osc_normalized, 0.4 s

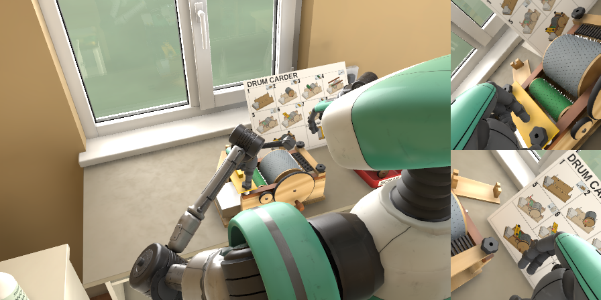R 597 -236 1013, -1 0 -100, 90 44 -1, 36, tips 15 22 125, 24 72 125, 6 73 125, -10 40 66, -21 39 60. L 475 74 1016, 0 3 -100, -97 26 1, 19, tips 15 -23 124, 16 -71 125, 6 -43 74, -10 -40 66, -21 -39 60. Base. Camera -215 331 1655, 77 -22 -59, -31 -95 -5

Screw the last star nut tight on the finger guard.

[0.000, 0.000, 0.000, 0.000, 0.000, 0.000, 0.25, 0.000, 0.000, 0.000, 0.000, 0.000, 0.000, 0.000, 0.000, 0.000, 0.000, 0.000, 0.000, 0.000, 0.000, 0.000, 0.000, 0.000, 0.000, 0.000, 0.000, 0.000, -0.86, 0.005, 0.202, -0.007, 0.028, -0.181, 0.000, -0.002, -0.336, 0.322, 0.000, 0.000, 0.000, 0.000, 0.000, 0.000, 0.000, 0.000, 0.000]
